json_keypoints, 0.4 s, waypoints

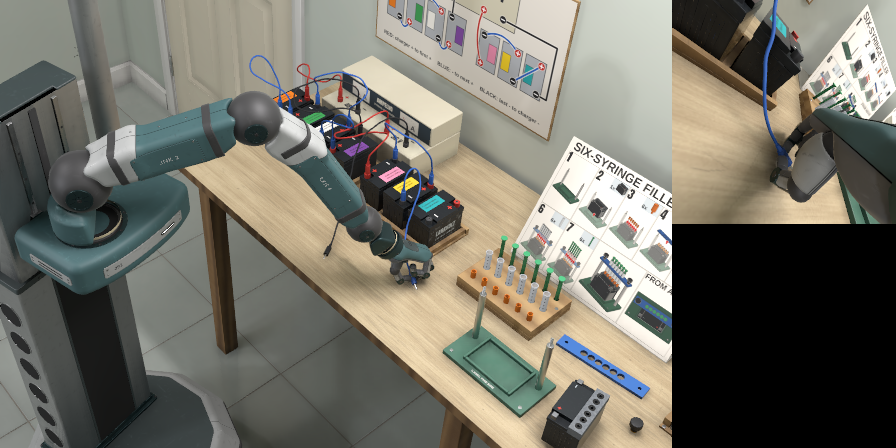R 522 468 781, 11 -4 -99, 61 79 4, 0, tips 17 35 105, 19 55 108, 6 43 64. Base. Camera 1152 -749 2226, -42 60 -68, 81 58 2
{"arm": {"points": [508.2, 471.8, 899.7, 515.8, 459.6, 780.1, 527.9, 475.5, 781.0], "thumb": [17.5, 35.3, 105.5], "index": [18.6, 55.5, 107.9], "middle": [6.5, 43.4, 64.3]}, "base": [0.0, 0.0, 0.000]}

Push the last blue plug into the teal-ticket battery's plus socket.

{"arm": {"points": [508.7, 467.4, 920.1, 515.5, 460.5, 800.1, 528.3, 475.8, 801.6], "thumb": [19.8, 50.8, 97.1], "index": [22.5, 39.5, 97.3], "middle": [6.5, 44.4, 62.9]}, "base": [-0.1, 0.0, 0.000]}
